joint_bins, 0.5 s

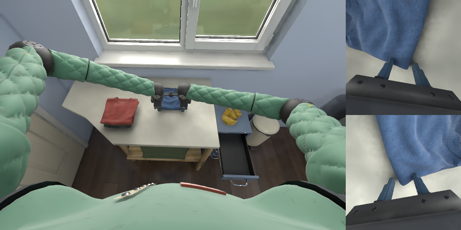R joints 51 32 -85 95 44 -74 -20, 723 -69 809, 19 -1 -98, 98 -3 19, 48. L joints 78 28 -121 95 58 -53 -8, 728 89 809, 19 0 -98, -98 4 -19, 51. Torso joints 893. Base. Head 0 57. Camera 137 0 1637, 53 0 -85, 0 -100 0

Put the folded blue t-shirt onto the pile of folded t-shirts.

128 128 128 127 128 128 128 112 128 128 127 127 129 129 127 117 128 128 128 128 128 128
